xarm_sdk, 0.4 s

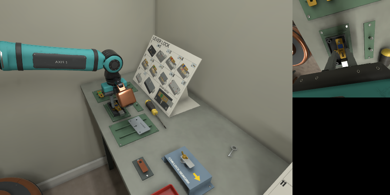R 700 -336 41, 0 0 -100, 88 -47 0, 30. Camera 189 -865 574, 68 47 -57, 56 -83 -2
arm.set_servo_cartesian([700.0, -335.8, 40.8, 180.0, -0.1, 62.2])
arm.set_gripper_position(231)

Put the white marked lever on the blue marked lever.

arm.set_servo_cartesian([747.0, -305.4, 57.7, 179.9, -0.1, 62.2])
arm.set_gripper_position(254)
